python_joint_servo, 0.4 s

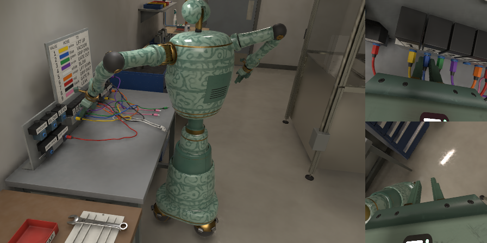R joints 64 145 -120 138 86 -13 -15, 104 -484 152, 49 0 -87, 1 -100 0, 26. L joints 72 109 -108 114 54 -46 92, 261 619 108, 34 35 -87, 72 -70 0, 16. Torso joints 420. Base. Camera -1145 1042 827, 68 -56 -47, -61 -79 5
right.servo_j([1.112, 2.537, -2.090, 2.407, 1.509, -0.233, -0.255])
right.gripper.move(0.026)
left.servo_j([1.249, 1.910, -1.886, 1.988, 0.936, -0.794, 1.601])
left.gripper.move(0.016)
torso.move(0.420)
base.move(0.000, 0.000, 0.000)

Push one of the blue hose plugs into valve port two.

right.servo_j([1.117, 2.539, -2.088, 2.411, 1.493, -0.242, -0.235])
left.servo_j([1.254, 1.905, -1.891, 1.984, 0.905, -0.795, 1.624])
left.gripper.move(0.000)
